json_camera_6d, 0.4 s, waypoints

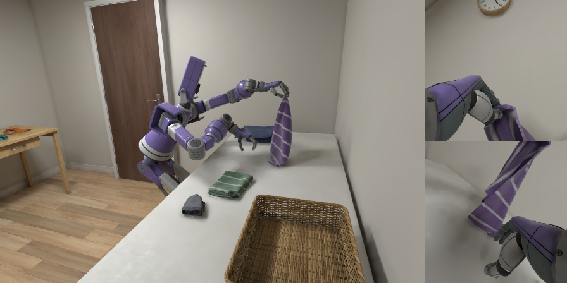R 216 40 1579, 21 94 25, 94 -14 -30, 55, tips 15 12 125, 21 81 125, 4 82 125, -13 82 122. L 424 -265 1497, 71 70 -4, -62 64 45, 1, tips 15 -37 124, 21 -52 126, 6 -54 127, -13 -48 122. Base. Camera 1393, -5 -95 -30
{"right": {"position": [0.216, 0.040, 1.579], "rotation": [0.252, -0.300, 0.920, 0.944, -0.135, -0.302], "gripper": 0.055, "thumb": [0.015, 0.012, 0.125], "index": [0.021, 0.081, 0.125], "middle": [0.004, 0.082, 0.125], "ring": [-0.013, 0.082, 0.122]}, "left": {"position": [0.424, -0.265, 1.497], "rotation": [-0.340, 0.298, -0.892, -0.618, 0.645, 0.450], "gripper": 0.001, "thumb": [0.015, -0.037, 0.124], "index": [0.021, -0.052, 0.126], "middle": [0.006, -0.054, 0.127], "ring": [-0.013, -0.048, 0.122]}, "base": [0.000, 0.000, 0.000]}

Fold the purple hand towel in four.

{"right": {"position": [0.215, 0.040, 1.579], "rotation": [0.252, -0.300, 0.920, 0.944, -0.135, -0.302], "gripper": 0.055, "thumb": [0.015, 0.011, 0.125], "index": [0.021, 0.082, 0.125], "middle": [0.004, 0.082, 0.125], "ring": [-0.013, 0.082, 0.122]}, "left": {"position": [0.385, -0.268, 1.477], "rotation": [-0.341, 0.293, -0.893, -0.631, 0.633, 0.448], "gripper": 0.000, "thumb": [0.021, -0.078, 0.102], "index": [0.019, -0.027, 0.113], "middle": [0.005, -0.039, 0.118], "ring": [-0.013, -0.048, 0.122]}, "base": [0.000, 0.000, 0.000]}
